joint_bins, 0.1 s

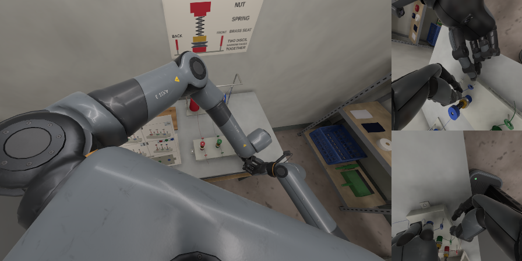R joints -12 46 -30 114 68 -55 135, 386 -133 61, 30 92 -23, -26 -15 -95, 5, tips 17 31 123, 25 61 125, 6 44 75, -13 40 67. L joints 85 6 -118 87 51 -54 48, 452 -101 75, 19 56 -81, -43 79 45, 0, tips 16 -42 123, 24 -51 124, 6 -44 69, -13 -41 62. Torso joints 855. Base. Head 22 62. Camera 110 24 741, 44 17 -88, 37 -93 0

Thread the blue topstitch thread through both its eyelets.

128 128 128 128 128 128 128 13 128 128 128 128 128 128 128 128 128 128 128 128 127 127 127 129 126 127 130 1 128 128 128 128 128 128 128 128 128 128 128 128 128 128 128 128 128 128
